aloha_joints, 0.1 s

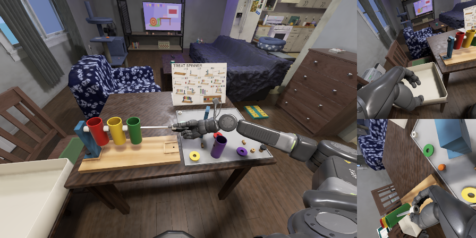R joints 44 69 -50 111 107 -31 104, 492 -176 175, 23 97 8, 50 -5 -86, 17, tips 15 30 124, 23 61 125, 7 63 125, -10 43 56, -22 42 51. L joints -8 64 63 102 92 -104 5, 311 524 275, 0 -35 -94, -100 -1 0, 26, tips 15 -26 124, 24 -67 126, 6 -67 126, -10 -41 66, -21 -39 60. Torso joints 234. Base. Head -21 37. Camera 119 -31 579, 69 -29 -67, -36 -93 4
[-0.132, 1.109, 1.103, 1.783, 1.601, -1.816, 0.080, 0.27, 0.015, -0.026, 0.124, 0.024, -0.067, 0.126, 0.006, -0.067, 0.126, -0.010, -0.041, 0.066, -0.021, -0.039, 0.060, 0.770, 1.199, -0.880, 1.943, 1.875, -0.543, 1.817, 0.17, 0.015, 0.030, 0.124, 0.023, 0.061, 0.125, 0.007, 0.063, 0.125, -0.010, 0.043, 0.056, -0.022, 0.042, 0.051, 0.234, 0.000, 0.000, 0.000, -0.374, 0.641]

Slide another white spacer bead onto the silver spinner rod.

[-0.132, 1.109, 1.103, 1.783, 1.601, -1.816, 0.080, 0.27, 0.015, -0.027, 0.125, 0.024, -0.067, 0.126, 0.006, -0.068, 0.126, -0.010, -0.041, 0.066, -0.021, -0.039, 0.060, 0.804, 1.168, -0.909, 1.954, 1.795, -0.538, 1.902, 0.02, 0.015, 0.038, 0.122, 0.023, 0.057, 0.124, 0.006, 0.056, 0.123, -0.010, 0.043, 0.056, -0.021, 0.042, 0.051, 0.234, 0.000, 0.000, 0.000, -0.373, 0.641]
